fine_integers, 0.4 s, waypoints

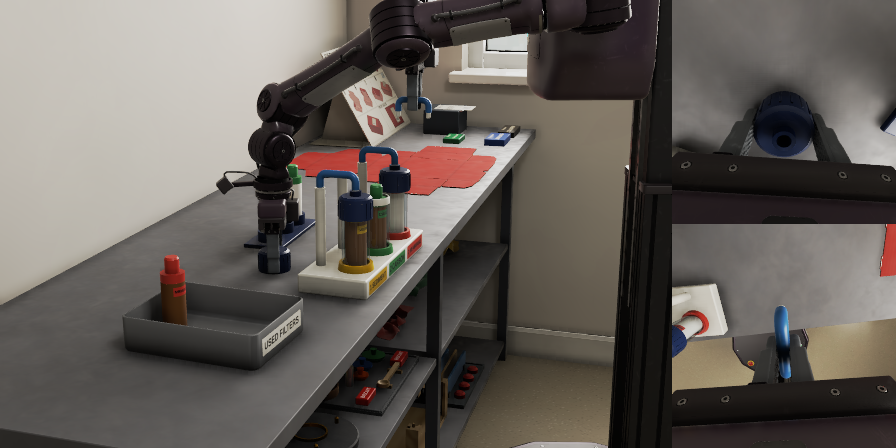R 339 -245 251, 1 0 -100, -31 -95 0, 11. L 593 73 17, 0 0 -100, 4 -100 0, 57. Base. Camera 375 1831 582, 6 -96 -27, -100 -6 -1
33873,-24502,25141,31019,-4859,110,1084,59299,7301,1670,-31375,-622,7,5651,0,0,0

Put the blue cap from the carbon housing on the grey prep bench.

33866,-24461,25147,31066,-4761,95,0,59256,7373,1476,-31372,-719,-43,7251,69,42,0
